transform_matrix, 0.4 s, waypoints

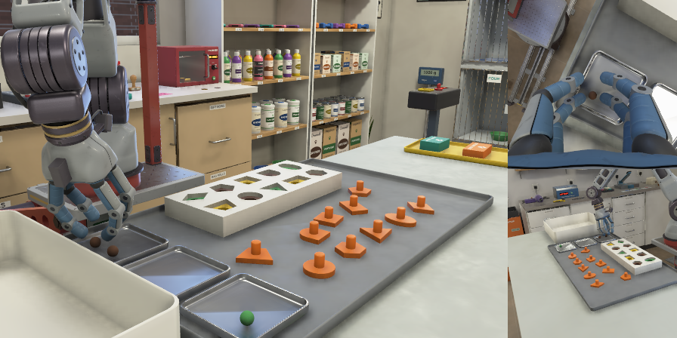R 648 -222 44, -16 30 -94, 87 48 0, 23, tips 18 -19 147, 18 19 147, -18 19 146, -18 -19 147. Base. Camera 1270 -583 318, -64 72 -27, 74 67 1
matrix: -0.456 0.875 -0.164 0.648 0.821 0.485 0.301 -0.222 0.343 0.003 -0.939 0.044; gripper: 0.023; thumb: 0.018 -0.019 0.147; index: 0.018 0.019 0.147; middle: -0.018 0.019 0.146; ring: -0.018 -0.019 0.147
base: 0.000 0.000 0.000

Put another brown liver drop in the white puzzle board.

matrix: -0.455 0.875 -0.163 0.648 0.820 0.484 0.306 -0.221 0.347 0.006 -0.938 0.032; middle: -0.018 0.019 0.147
